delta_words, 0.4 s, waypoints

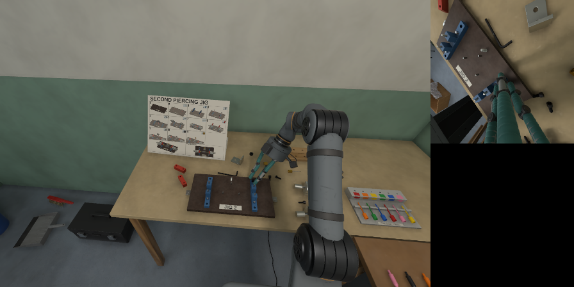R 177 666 525, -43 88 -21, 2 25 97, 26. Base. Camera 711, 0 66 75, 100 0 0

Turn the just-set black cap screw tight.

R left 1 up 26 near 1 tipaway 2 ccw 3 tipright 3 close 9 B500500500
